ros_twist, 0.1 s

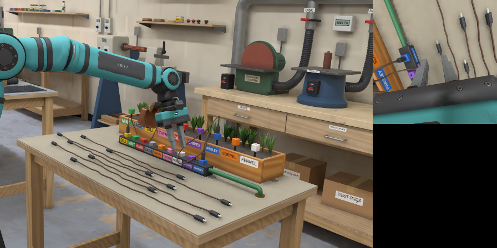R 748 -257 116, 0 -32 -95, -95 28 -10, 29. Camera -398 -1068 505, 81 55 -22, 57 -82 6

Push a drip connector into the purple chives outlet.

twist: {linear: {x: -0.011, y: 0.001, z: -0.134}, angular: {x: -0.07, y: 0.22, z: 0.19}}
gripper: {position: 0.029}
